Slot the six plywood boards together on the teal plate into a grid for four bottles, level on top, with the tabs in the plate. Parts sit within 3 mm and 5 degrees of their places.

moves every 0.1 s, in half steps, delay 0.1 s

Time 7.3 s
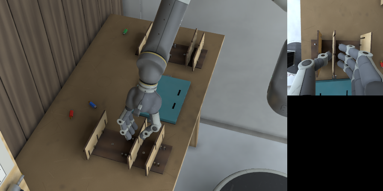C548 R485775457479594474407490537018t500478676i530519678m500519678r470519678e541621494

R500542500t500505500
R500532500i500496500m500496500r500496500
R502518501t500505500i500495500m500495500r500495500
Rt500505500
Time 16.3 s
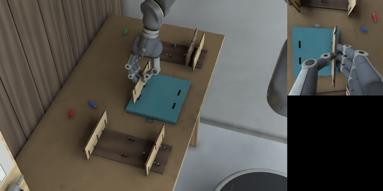C548 R487778527479594474407489536000t500487675i530510678m500509677r470508678e561635533

R499510502500496503500
R500510500
R500508500500498500500
R498506499
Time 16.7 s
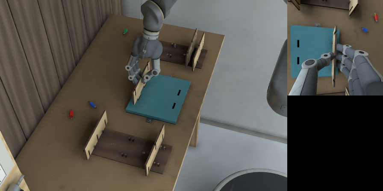C548 R487780527479594473407488534000t500487675i530510678m500509677r470508678e562637534

R498508499
R500510500
R502510501
R500510500
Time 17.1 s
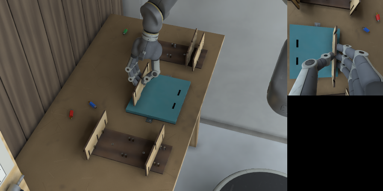C548 R487782527479594473406489534000t500487675i530510678m500509677r470508678e561639534

R500510500
R500508500
hold
hold
R500506500
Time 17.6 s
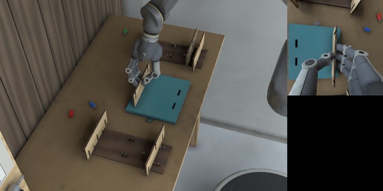C548 R487783527479594473406489534000t500487675i530510678m500509677r470508678e560640535

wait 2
R500502500t500513495i500492497m500494498r500492497
R500498500t500501500i500499500m500499500r500499500
Rt500498500i500501500m500501500r500501500
Rt500497500i500503500m500503500r500503500
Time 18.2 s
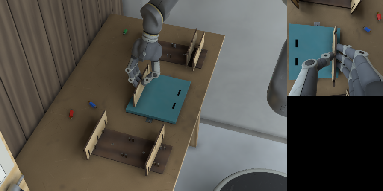C548 R487783527479594473406489534001t500485676i530511678m500510678r470509678e560640535

Rt500497499i500504499m500504499r500504499
Rt500492500i500509500m500509500r500511500
Rt500491500i500509500m500509500
R500484500t500494500
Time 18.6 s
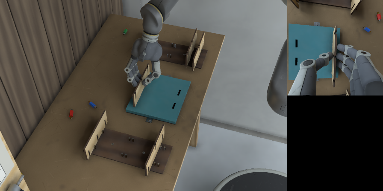C548 R487783527479594473406489534012t500480676i530517678m500515677r470516678e560640535

R500460500i500503500
R503432503500504500500m500502501e523448491
R507408504501510498500e533430484
R512418510501520498500e531430477
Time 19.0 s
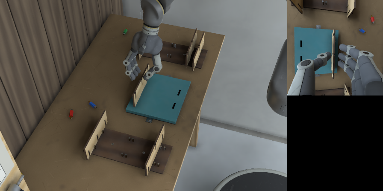C548 R487772528478594474407489536022t500476676i530521678m500521678r470521678e563633533

R520450517501530498500i500499500m500499500r500498500
R523478520501536498500t500501500
R521494521503538497500t500507498i500496499m500495499r500495499
R521500521503538497500t500504500i500497500m500497500r500498500
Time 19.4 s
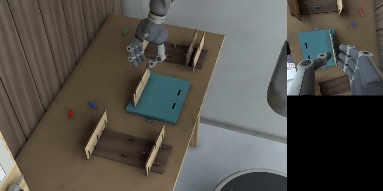C548 R491762531474595481418489556021t500476676i530521678m500521678r470520678e569620529

R523500520503536497500t500506498i500496499m500496499r500496499
R524500521503536497500t500513495i500492497m500492497r500492497
R521500521503538497500t500502500i500499500m500498500r500498500
R521500521503538497500t500505498i500497499m500496499r500497499
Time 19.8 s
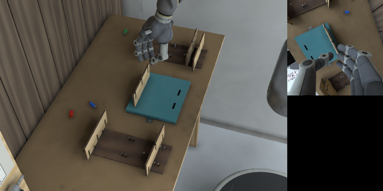C548 R496762536472596490437489577006t500485673i530515676m500514677r470514677e569615524

R523500520503538497500t500494503i500504502m500504502r500505502
R523500520504538495500r500504501
R523500520502536494500
R520498520501536496500
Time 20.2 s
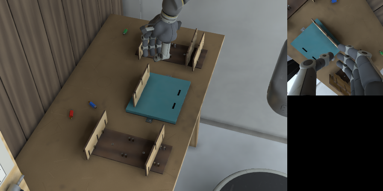C548 R501763541473596500462489592011t500483675i530517678m500516678r470516678e566612518

R520500520503538497500
R521500521501538496500
R521500521501536496500
R521500521501538496500
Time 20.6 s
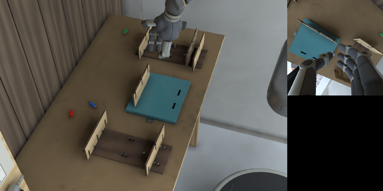C548 R505762545476597507486489598013t500481675i530517678m500517678r470517678e562610512

R521500521501538496500
R521498521501538496500
R521500521501538496500
R521500521498536496500
